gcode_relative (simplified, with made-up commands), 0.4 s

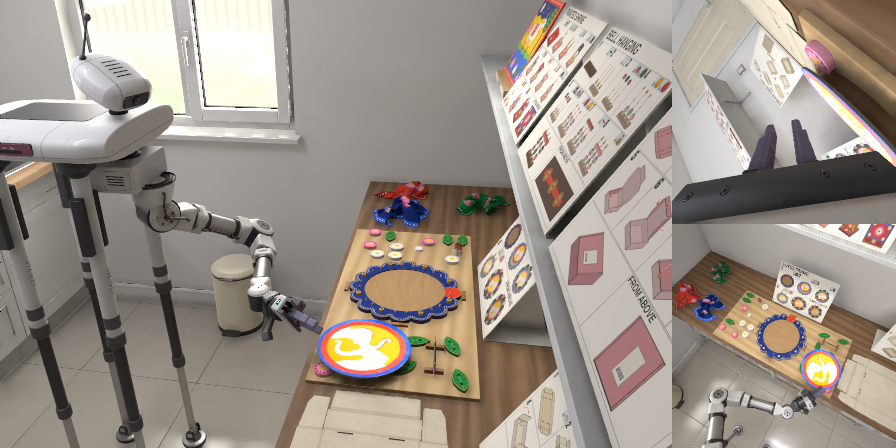R 769 -237 115, 85 -53 2, 30 44 -85, 22. Base. Camera 1064 -1450 1005, -17 89 -43, 98 18 -2

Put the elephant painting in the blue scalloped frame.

G91 G1 X-17.7 Y13.0 Z-1.8 A-11.1 B5.0 C11.1 S22.4
